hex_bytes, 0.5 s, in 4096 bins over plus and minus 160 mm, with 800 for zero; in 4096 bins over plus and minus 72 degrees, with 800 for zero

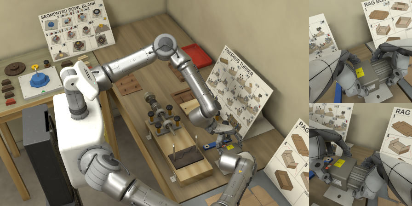R 249 1445 1176, -16 91 39, 92 0 39, 69, tips 12 8 134, 24 94 135, 6 93 135, -12 92 131. L 222 1421 1241, 13 94 -32, -92 0 -39, 75, tips 11 -6 134, 26 -97 135, 7 -97 135, -11 -46 60. Base. Camera 1492, -6 66 74, 100 9 0

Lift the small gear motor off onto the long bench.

7F87FF8218008008003DD7F67757FF7FF8768007FE86A8017FE8548007F17FB81E8008008002E67FB8917F180278A7FD80278C8008007FC811800800800
